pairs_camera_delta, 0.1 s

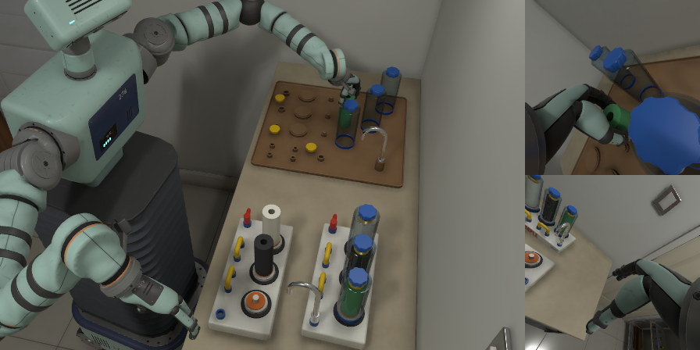R -156 236 837, 0 67 74, 93 28 -26, 81, tips 13 -10 103, 18 89 104, 3 90 105. L 257 -225 1530, 0 67 74, -67 55 -50, 48, tips 13 -8 105, 17 -71 106, 4 -66 106. Base. Camera 1906, 0 -67 -74

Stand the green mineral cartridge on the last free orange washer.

R: position x=+0 y=+0 z=+0 rotation rx=+0.1 ry=+0.0 rz=+0.0 | L: position x=+0 y=+0 z=+0 grip=-6 thumb thumb_x=+0 thumb_y=-2 thumb_z=+0 index index_x=+1 index_y=+2 index_z=+0 middle middle_x=+0 middle_y=+6 middle_z=+0 | base forward=+0 left=+0 turn_left=+0.0
